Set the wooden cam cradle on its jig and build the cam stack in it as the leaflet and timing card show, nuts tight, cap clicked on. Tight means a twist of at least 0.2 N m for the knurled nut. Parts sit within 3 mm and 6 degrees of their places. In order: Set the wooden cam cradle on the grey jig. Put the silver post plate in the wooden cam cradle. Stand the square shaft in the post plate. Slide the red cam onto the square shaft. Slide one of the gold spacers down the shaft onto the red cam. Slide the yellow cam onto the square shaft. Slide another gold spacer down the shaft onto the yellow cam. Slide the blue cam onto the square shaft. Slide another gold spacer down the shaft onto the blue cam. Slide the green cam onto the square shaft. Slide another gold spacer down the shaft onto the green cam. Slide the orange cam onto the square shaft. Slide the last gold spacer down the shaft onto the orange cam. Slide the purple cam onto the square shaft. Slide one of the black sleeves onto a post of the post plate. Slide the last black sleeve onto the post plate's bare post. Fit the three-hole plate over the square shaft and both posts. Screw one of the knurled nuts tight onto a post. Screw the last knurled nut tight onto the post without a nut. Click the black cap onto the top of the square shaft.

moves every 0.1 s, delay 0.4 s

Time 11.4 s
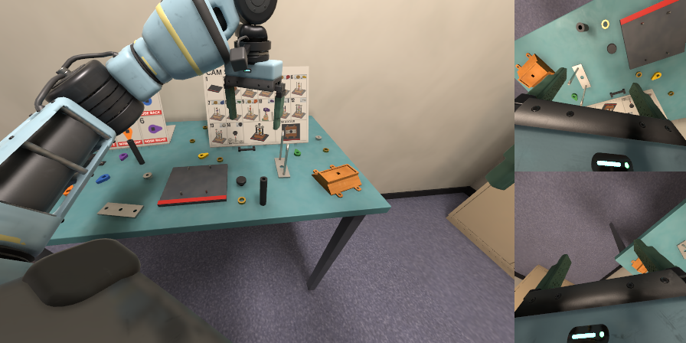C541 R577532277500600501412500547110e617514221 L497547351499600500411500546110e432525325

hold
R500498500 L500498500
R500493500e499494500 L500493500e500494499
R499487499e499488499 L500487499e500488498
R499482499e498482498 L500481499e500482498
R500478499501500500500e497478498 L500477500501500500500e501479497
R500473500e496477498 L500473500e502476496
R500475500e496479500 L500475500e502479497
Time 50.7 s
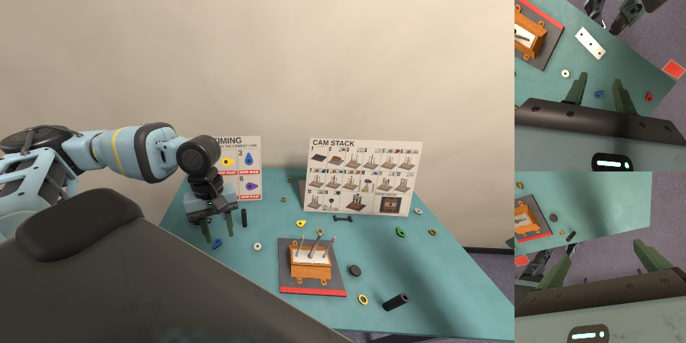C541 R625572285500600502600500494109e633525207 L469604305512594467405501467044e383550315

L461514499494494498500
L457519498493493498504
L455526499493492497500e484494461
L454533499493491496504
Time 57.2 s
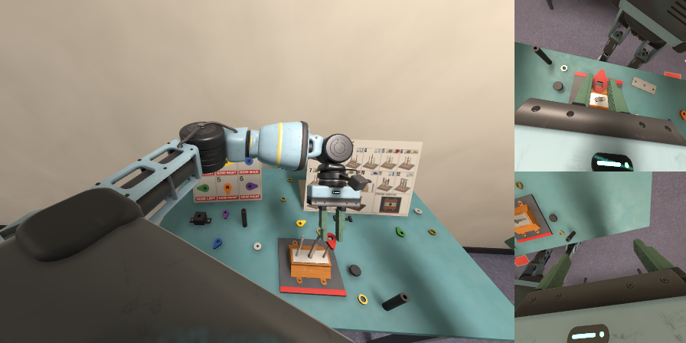C541 R625572285500600502600500494109e633525207 L544601302497574433400501505026e468554335

L492503513
L493505511500500501500e495498502
L495509507
L499513502
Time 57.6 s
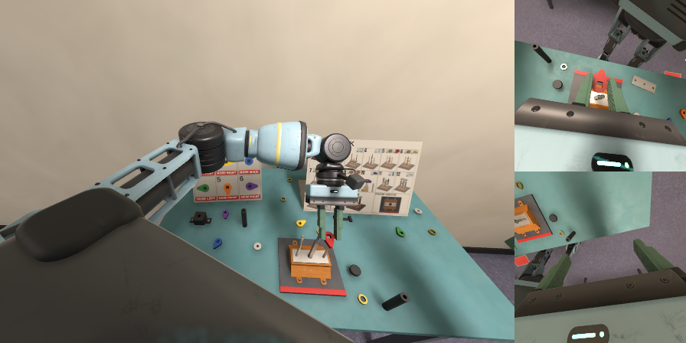C541 R625572285500600502600500494109e633525207 L542601305497574433400501505026e467554336

L500517500
L500520500
L500518500
L500514500
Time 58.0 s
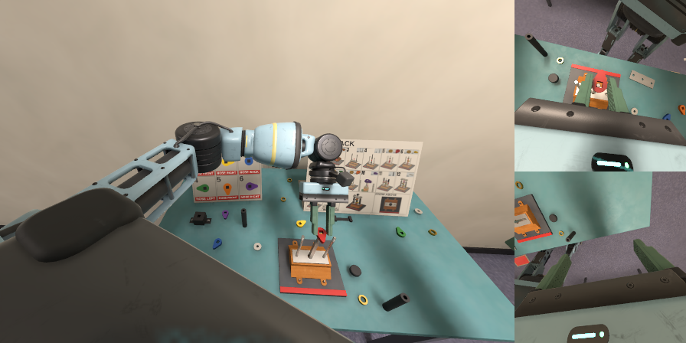C541 R625572285500600502600500494109e633525207 L540605308497574433400500505026e466555336

L500510500
L500506500
L500503500500499500500
hold
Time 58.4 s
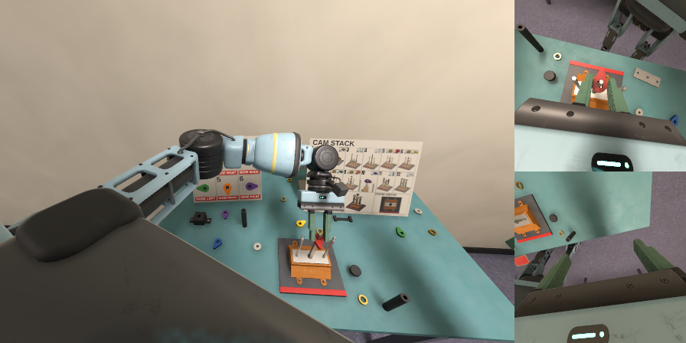C541 R625572285500600502600500494109e633525207 L540612307496574433400500505026e466559335

hold
hold
L500503500
L500509500
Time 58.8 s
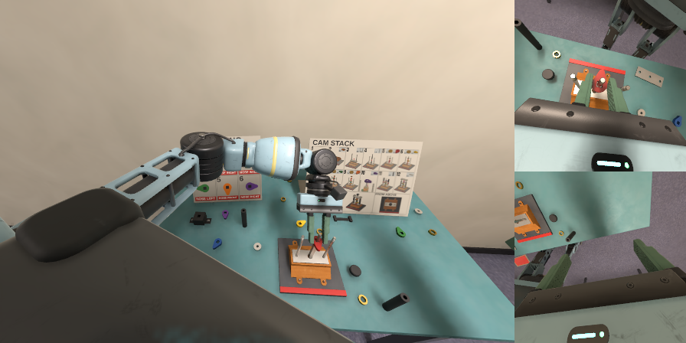C541 R625572285500600502600500494109e633525207 L540614308497574433400500504026e466560335

L501517500
L501523501
L500528500e505512496
L500530500e505512496
L500528500
